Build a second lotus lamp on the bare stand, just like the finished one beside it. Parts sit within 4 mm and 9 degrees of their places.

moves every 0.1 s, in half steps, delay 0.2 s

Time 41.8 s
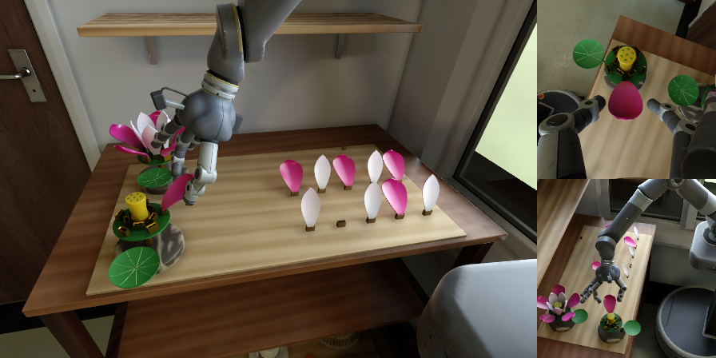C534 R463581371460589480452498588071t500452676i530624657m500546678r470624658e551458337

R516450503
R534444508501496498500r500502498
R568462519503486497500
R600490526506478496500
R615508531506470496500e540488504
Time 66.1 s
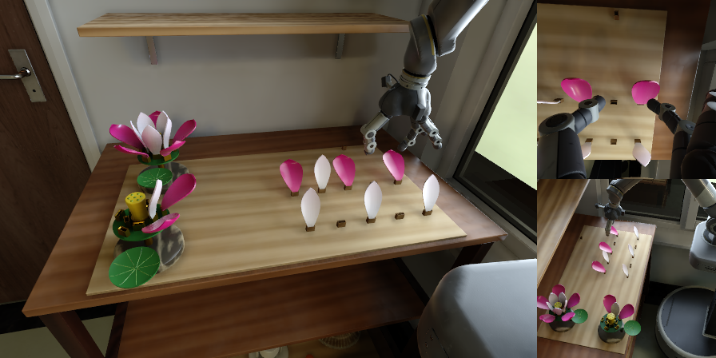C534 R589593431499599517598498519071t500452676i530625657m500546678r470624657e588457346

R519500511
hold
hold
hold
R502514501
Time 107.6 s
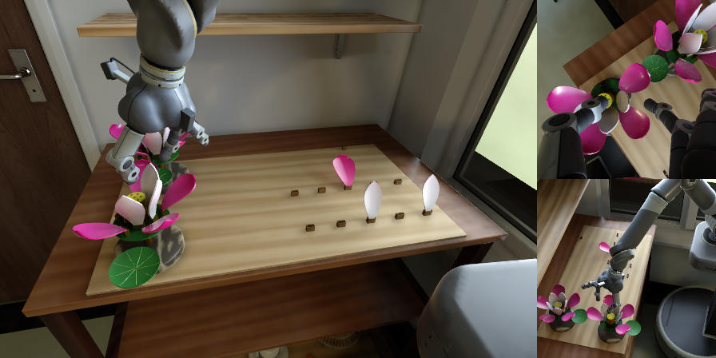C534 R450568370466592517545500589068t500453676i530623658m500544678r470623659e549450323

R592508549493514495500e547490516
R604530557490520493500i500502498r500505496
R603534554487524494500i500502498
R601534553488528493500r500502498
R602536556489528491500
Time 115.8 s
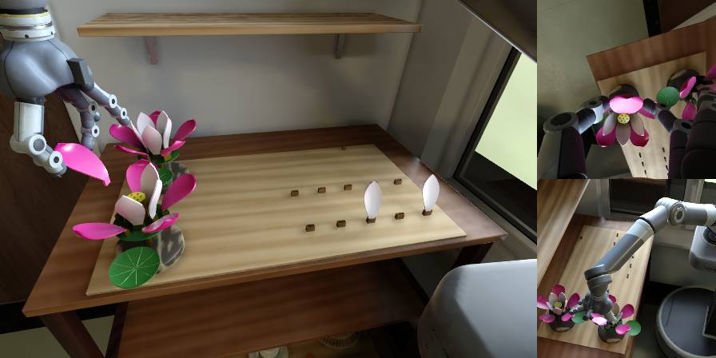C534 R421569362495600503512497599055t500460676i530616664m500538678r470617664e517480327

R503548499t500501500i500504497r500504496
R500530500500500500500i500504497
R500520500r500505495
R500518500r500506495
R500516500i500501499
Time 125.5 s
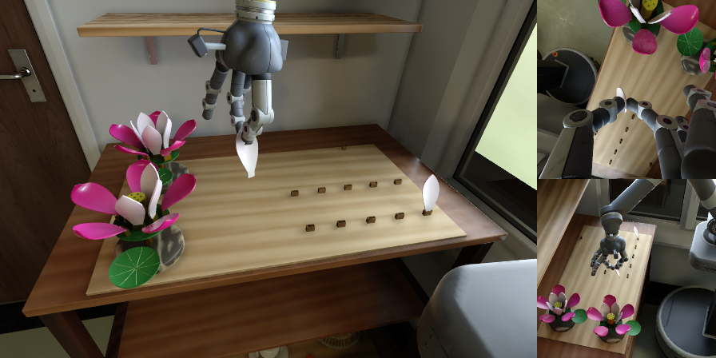C534 R483555376490599492443501582000t500485675i530600673m500508678r470601673e567449332

R384474482501484503500
R384478480501484503500
R384482480501484503500
R396486483501488503500
R412490486502492501500
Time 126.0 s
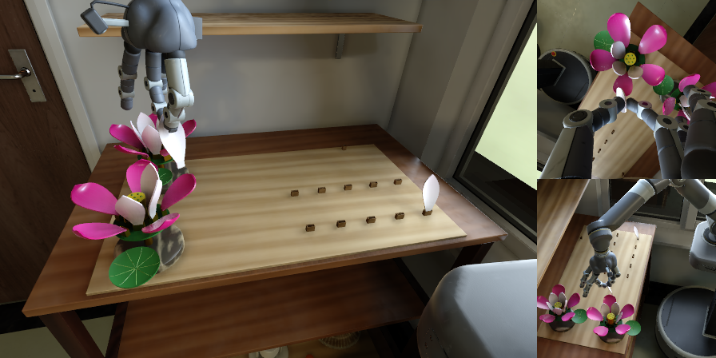C534 R454549371491599491431500573000t500485675i530600673m500508678r470601673e545461337

R435494489
R458498492501498503500
R481498498
hold
hold
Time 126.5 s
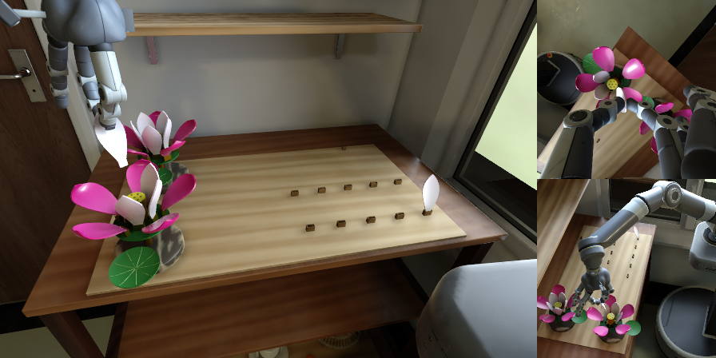C534 R435547368491599491427500569000t500485675i530600673m500508678r470601673e532471336

R501500498
R501502498
R502516501
R502532501
R499558502e500518520
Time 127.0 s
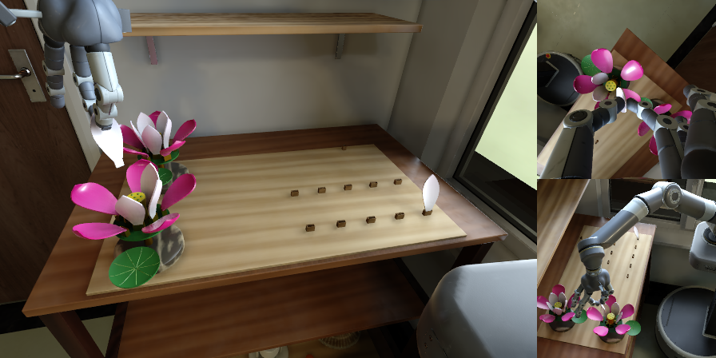C534 R435548368490599491427499569000t500485675i530600673m500508678r470601673e532471336

R500576500
R502580501
R501568498500500500500
R501548498
R500530500
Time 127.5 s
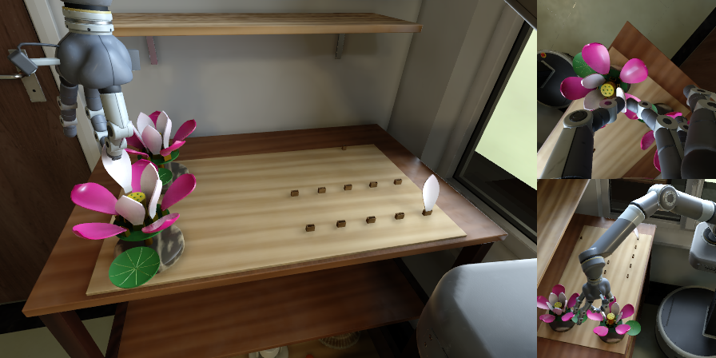C534 R435567368491599491427500569000t500485675i530600673m500508678r470601673e531476340

R502520501
R502518501
R500518500
R500516500
R500508500
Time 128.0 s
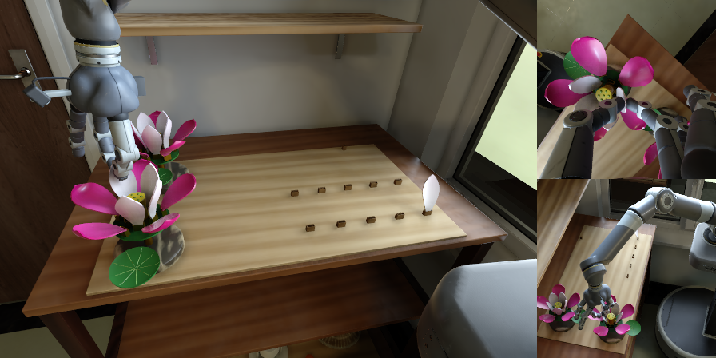C534 R435573368491599491427499569000t500485675i530600673m500508678r470601673e531478342

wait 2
Rt500502499m500497499
Rt500501500m500499500
Rt500498500m500501500
Rt500497500m500503500
Rt500496500m500504500
Rt500492500i500507496m500511500r500507496
Rt500492500i500514492m500511500r500514491
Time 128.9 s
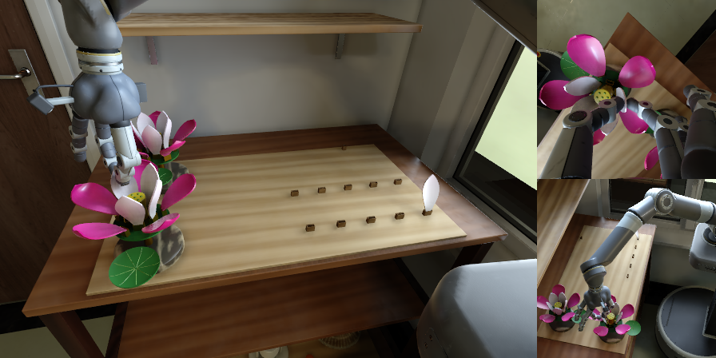C534 R435575368491599491427499569003t500483676i530600673m500510678r470601673e531479342

Rt500495500i500515490r500516490
Ri500514490r500514490
Ri500512491m500502500r500511492
R500490500i500509493r500508494
R500474500r500505496
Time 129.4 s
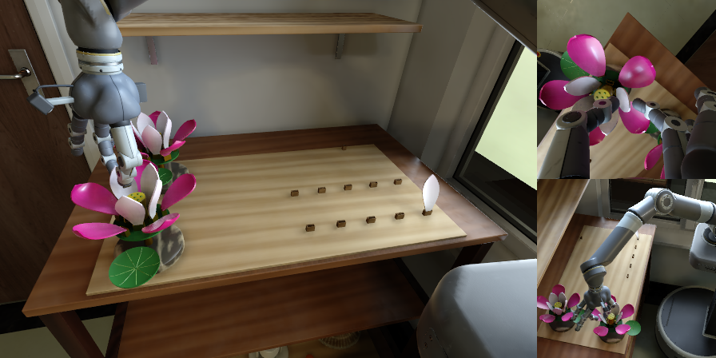C534 R435575368491599491427499569022t500476676i530617663m500521678r470617663e531479342

R508456501i500502498r500502498
R521440503
R551450509499502497500r500503497
R589478515501504494500r500503497
R616506520502508490500
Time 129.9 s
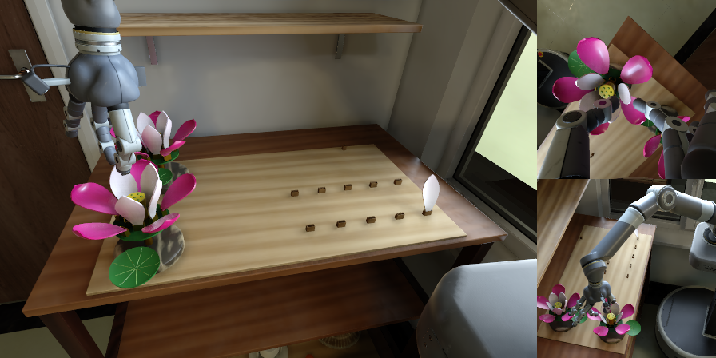C534 R438564368490599491427499569022t500476676i530624657m500522678r470621661e536471340

R622514521503510488500e567456501
R618518519502510486500r500503497e558464497
R617520521503510484500e548466490
R617520521503512484500r500503497
R617520521505514485500r500503497
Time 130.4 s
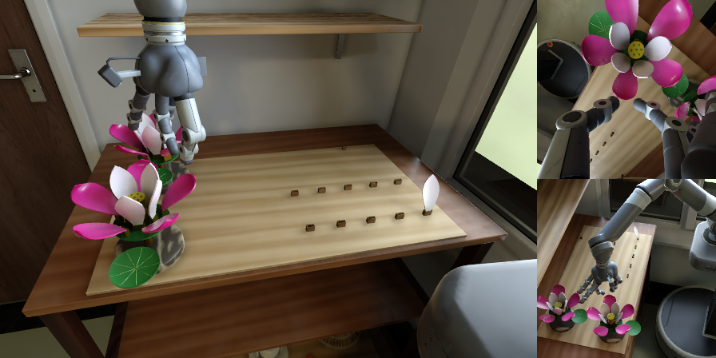C534 R473567374501600495434505575022t500476676i530624657m500522678r470619662e553459338

R619520522505514483500r500503497
R617520521505512483500r500507494
R616522518506512481500
R617522521508514482500r500507494
R616522520507512484500
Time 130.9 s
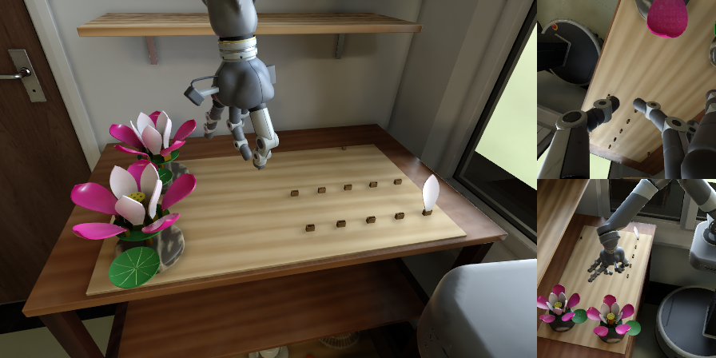C534 R502572379514599498444509582022t500476676i530624657m500522678r470620662e563451334

R617520521507512484500e527488492
R617520521509512484500
R617520521509514484500
R618520519509514484500
R617520521509512484500
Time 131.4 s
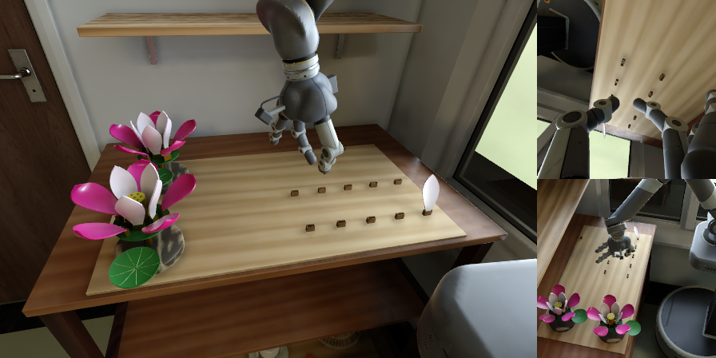C534 R538579386529596503458510590022t500476676i530624657m500522678r470625657e570448331

R617518521509510484500
R617516521511510485500
R617514521511510485500
R618512519510510487500
R612510519508508491500e525500507
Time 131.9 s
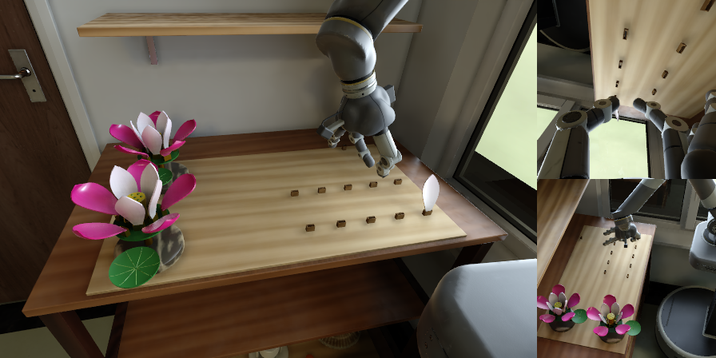C534 R571584391543590508469506595022t500476676i530624657m500522678r470625657e575447330

R599506517506504492500e527500508
R579504513504502495500
R554502511503502497500
R530500507
R510500502
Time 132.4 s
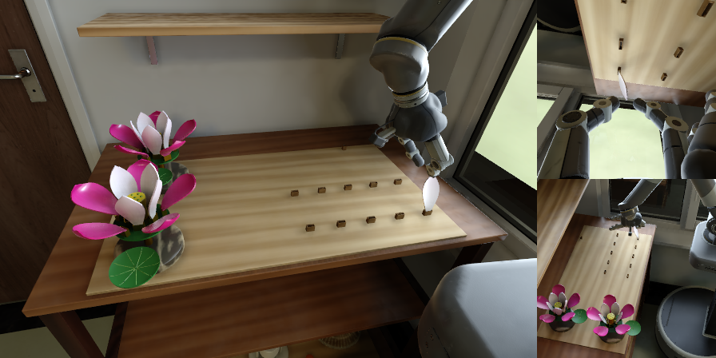C534 R595585395548587510474504596022t500476676i530624657m500522678r470625657e581447332

hold
hold
R502512501
R505528502
R508540501
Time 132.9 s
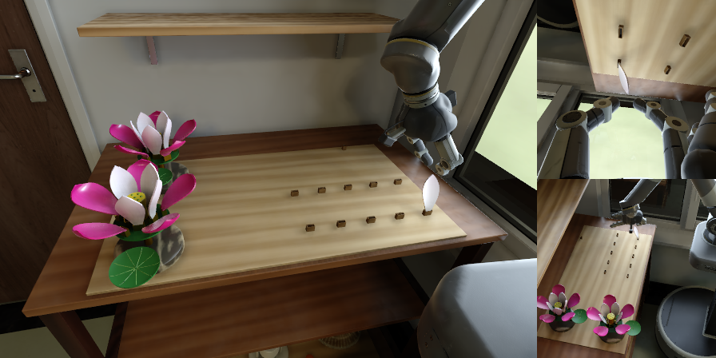C534 R598586396548587510474503597022t500476676i530624657m500522678r470625657e581447332

R506542501
R504536500
R504526502
hold
R502502501
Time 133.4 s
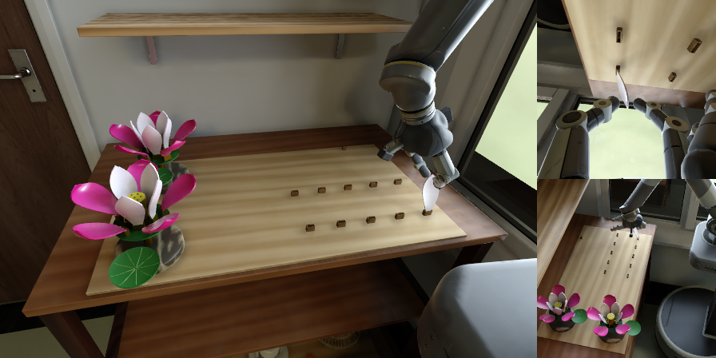C534 R599596396549587510474504597022t500476676i530624657m500522678r470625657e580452339

hold
hold
Rt500505500m500495500
hold
Rm500495500
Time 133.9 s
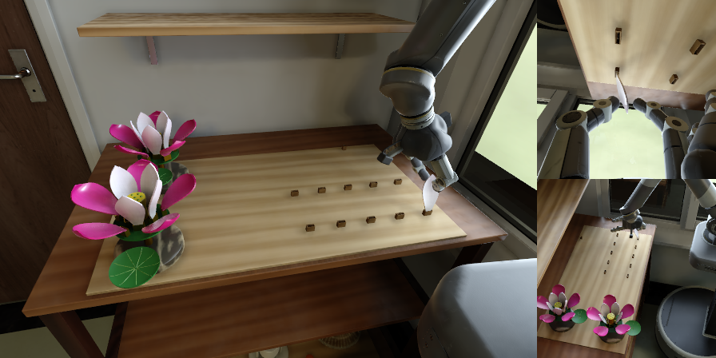C534 R599597396548587510474503597021t500477676i530624657m500521678r470625657e580452340

Rt500505500m500494500
Rt500505500m500494500
Rm500494500
Rt500505500m500494500
Rt500505500m500494500
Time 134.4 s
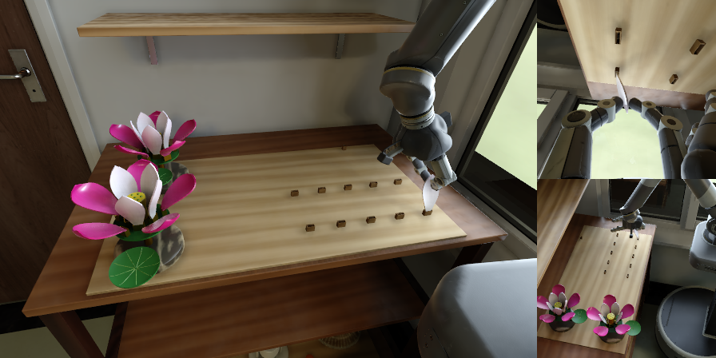C534 R599596396548587510474503597004t500484676i530624657m500512678r470625657e580452340

hold
Rt500501499i500499501m500496498r500499500
Rt500504498i500495504m500491495r500496503
Ri500493506r500493506
R500492500t500506498i500492506m500491497r500492506
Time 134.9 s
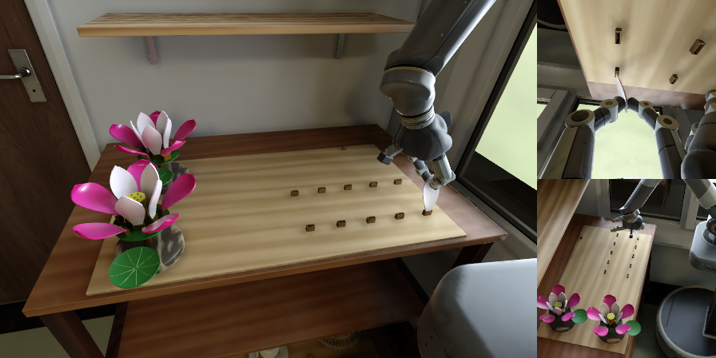C534 R599596396548587510474503597000t500486676i530622659m500509678r470622659e580452340

R500480500i500492506m500492497r500492506
R493462497i500492506r500492506
R479444493500498500500i500492505r500492505
R454436486500492500500i500492505r500492505
R423438477498486499500i500492505r500492505
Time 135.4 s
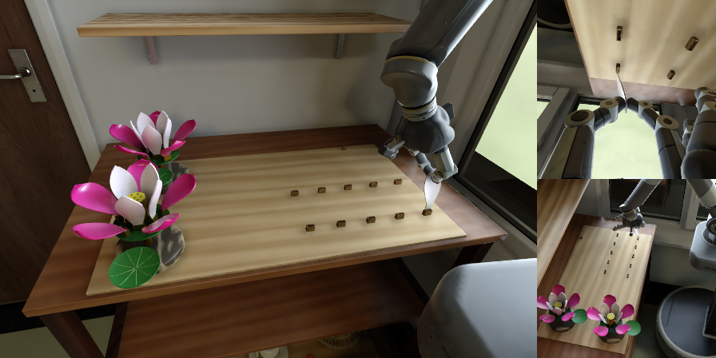C534 R596587396548587511473503596000t500486676i530610668m500509678r470610668e580448333

R403444473498476499500i500494504r500492505
R392450472500468500500i500494503
R391454470500464500500
R391456470500464500500i500497502r500498501
R394460469500462500500
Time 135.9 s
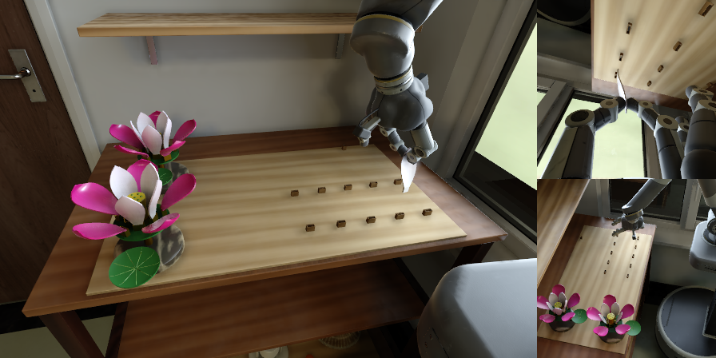C534 R571573389544587522451503587000t500487676i530601673m500509678r470601673e575440317

R391462470500458500500
R391462470500458500500
R391462470499458502500
R391464470499458502500
R391466470499456502500
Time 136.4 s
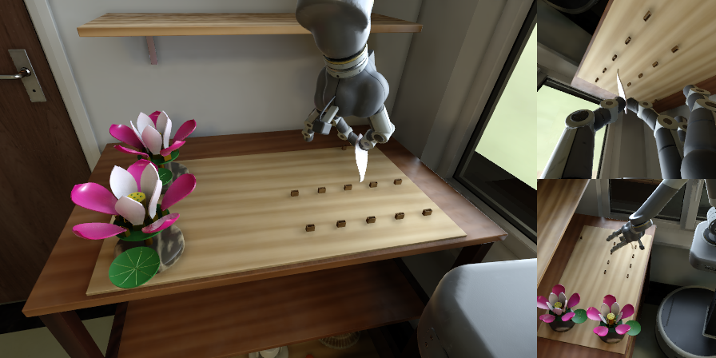C534 R538561380531587539419502558000t500487676i530600674m500509678r470600674e573436305

R389468469499456502500
R389470469500456500500
R388472471500456500500
R388474471499456502500
R388474471499456502500
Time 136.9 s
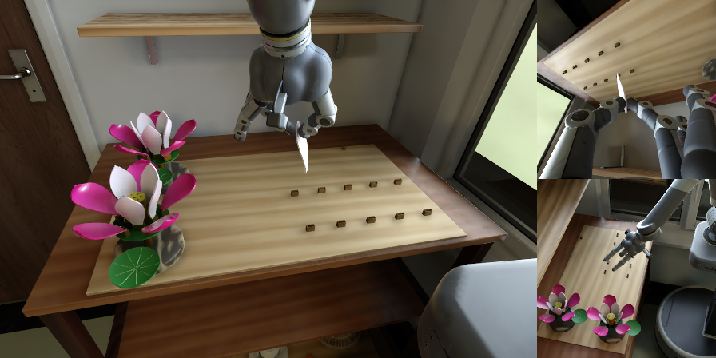C534 R506553372512587548402503519000t500487676i530600674m500509678r470600674e570435301

R389476469499456502500
R388480471501456503500e484510521
R388482471501458503500e480512526
R388484472499460502500
R385488469499460502500
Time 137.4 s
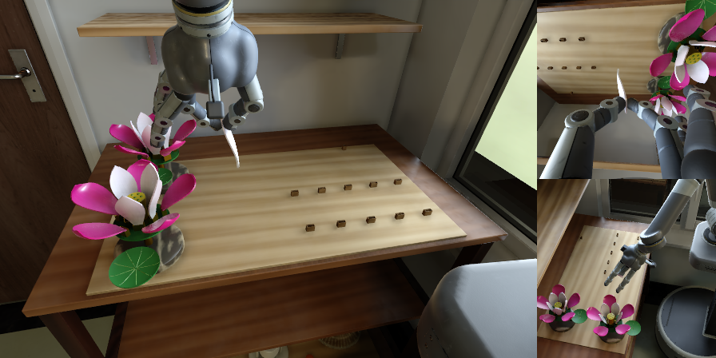C534 R478547364493587549402502482000t500487676i530600674m500509678r470600674e565437305

R387492470499462502500
R388496472499464502500
R391500474501470503500
R404506475501480503500
R426508480501488503500
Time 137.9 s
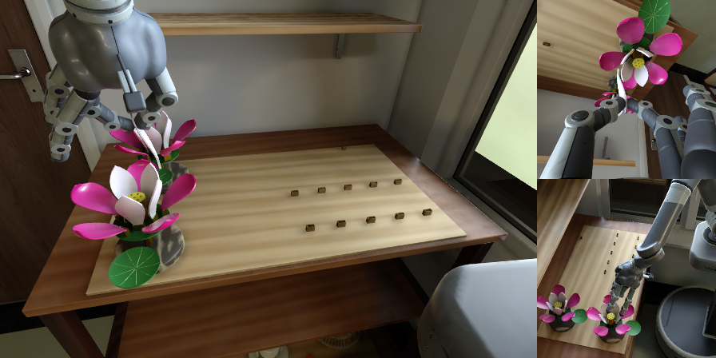C534 R444546355476587543414502449000t500487676i530600674m500509678r470600674e552445314

R449508486499494502500
R472504494
R490502498
R500500500501500503500
hold
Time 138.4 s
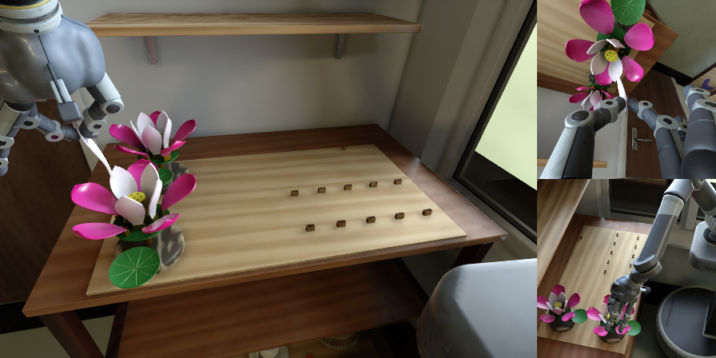C534 R434547352474587542416501445000t500487676i530600674m500509678r470600674e543450317

R502500501
R500508500
R500522500
R502546501
R501570503
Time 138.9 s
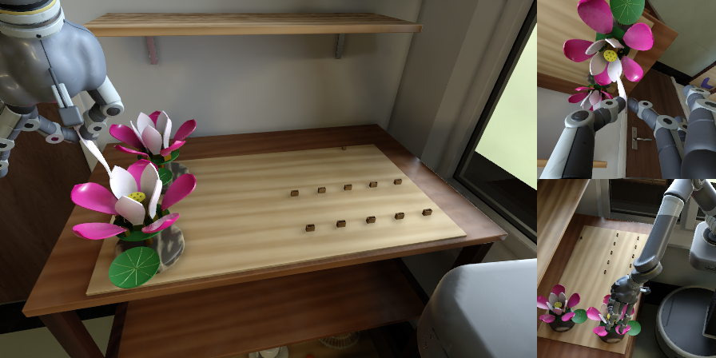C534 R434551352473587542416501445000t500487676i530600674m500509678r470600674e543450317

R499578502500502500500
R500576500e472528518
R501558498
R502540501
R503524499
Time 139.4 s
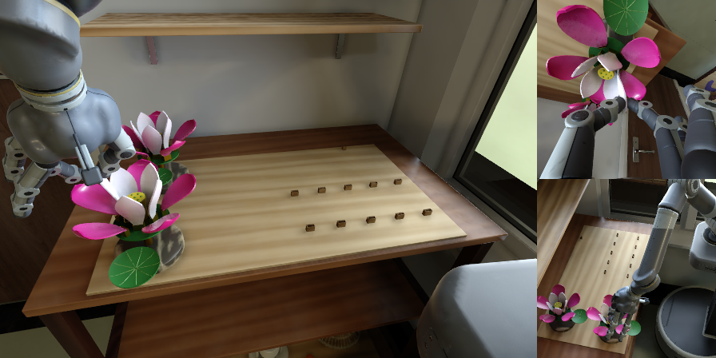C534 R434569353474587542416501446000t500487676i530600674m500509678r470600674e536457321

R501518498
R500516500
R500516500
R500512500
R502506501
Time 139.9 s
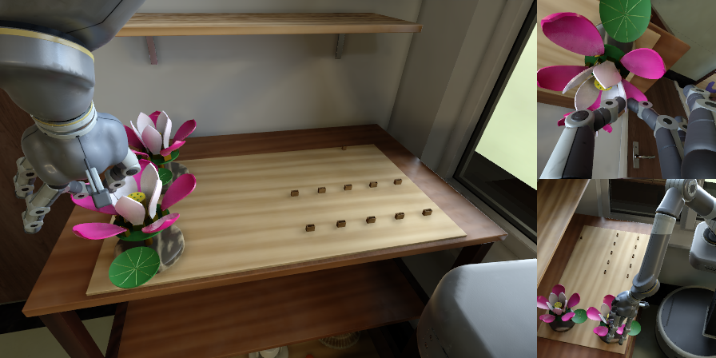C534 R434575353474587542416501446000t500487676i530600674m500509678r470600674e534459322

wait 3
R500500500t500503499m500496498
Rt500499500m500499500
R500502500t500498500m500502500
Rt500497500m500503500
Rt500496500m500504500
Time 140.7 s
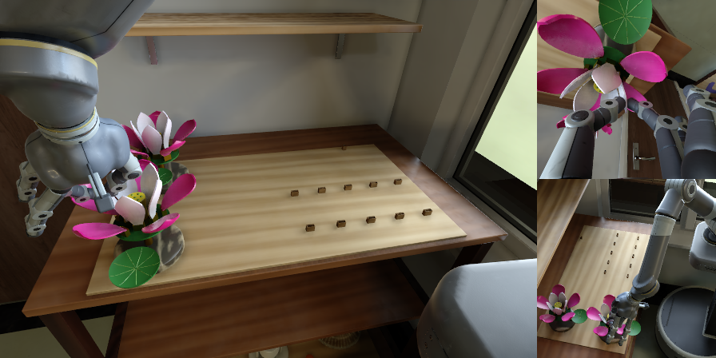C534 R434575353474587542416501446000t500486676i530600674m500510679r470600674e533459322

Rt500492500i500507496m500509500r500507496
Rt500485500i500515491m500516500r500515491
R500496500t500478500i500516490m500522500r500516490
R500484500t500480500i500516489m500521500r500516489
R500466500t500487500i500511491r500511491
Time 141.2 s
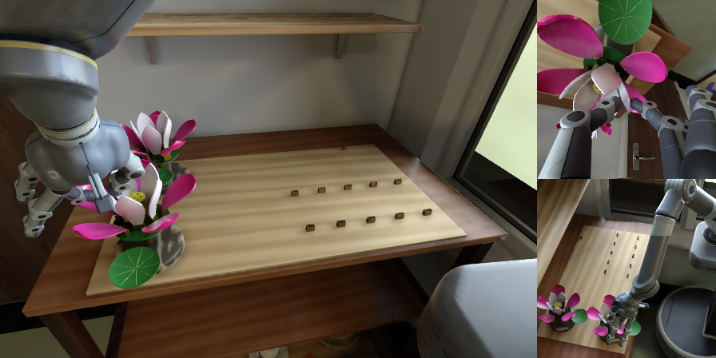C534 R434575353474587542416501446029t500472676i530612667m500525679r470612667e533459322

R503442497i500508493m500507499r500508493
R511422494
R529408484
R549408473
R558422467
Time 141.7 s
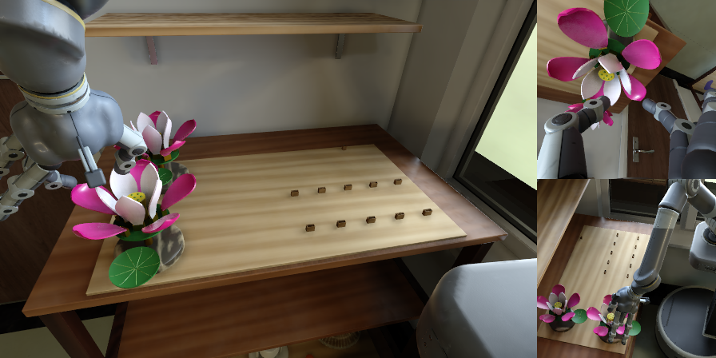C534 R437558351474587543416501446056t500460676i530624657m500539678r470624657e542451318

R556440468
R544464475
R531482483
R517494492
R505500498
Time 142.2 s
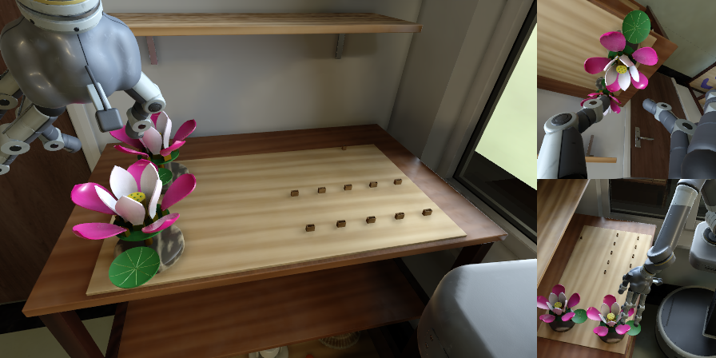C534 R449544344473586543416500446056t500460676i530624657m500539678r470624657e557440307

hold
hold
hold
hold
hold
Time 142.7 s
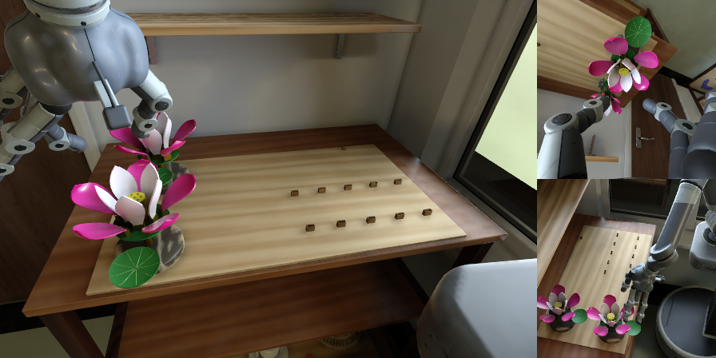C534 R450544343474587543416501446056t500460676i530624657m500539678r470624657e557440307

hold
hold
hold
hold
hold
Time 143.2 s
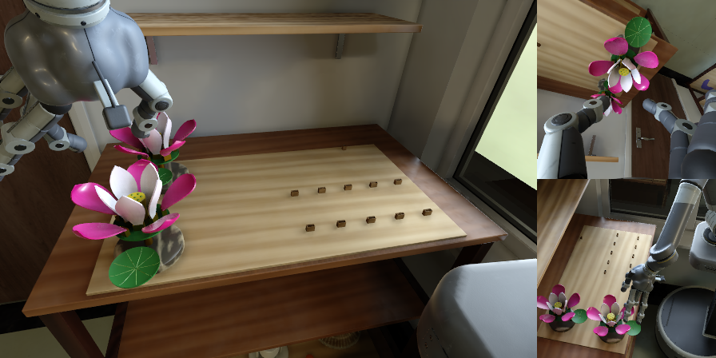C534 R450544343474587542416501446056t500460676i530624657m500539678r470624657e557440307

hold
hold
hold
hold
hold
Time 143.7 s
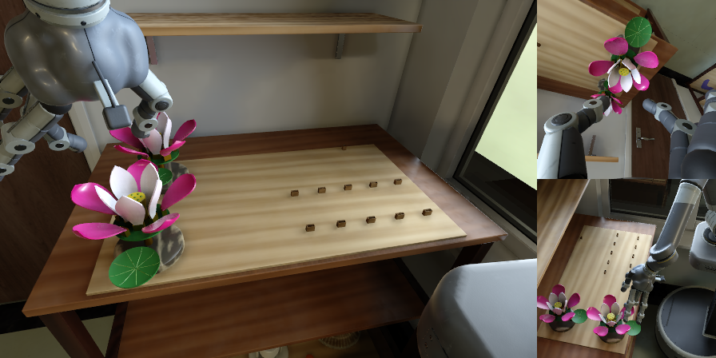C534 R450544343474587542416501446056t500460676i530624657m500539678r470624657e557440307

done
